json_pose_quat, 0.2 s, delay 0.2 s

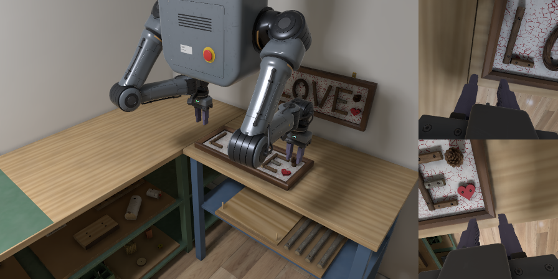R 180 -245 133, 0 0 -100, -1 -100 0, 33. L 183 235 133, 0 0 -100, -1 -100 0, 33. Base. Camera -830 -703 869, 64 57 -52, 65 -76 -2
{"right": {"position": [0.180, -0.245, 0.133], "rotation": [0.002, -1.000, 0.003, 0.000], "gripper": 0.033}, "left": {"position": [0.183, 0.235, 0.133], "rotation": [0.000, 1.000, -0.003, 0.000], "gripper": 0.033}, "base": [0.000, 0.000, 0.000]}

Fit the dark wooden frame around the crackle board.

{"done": true}
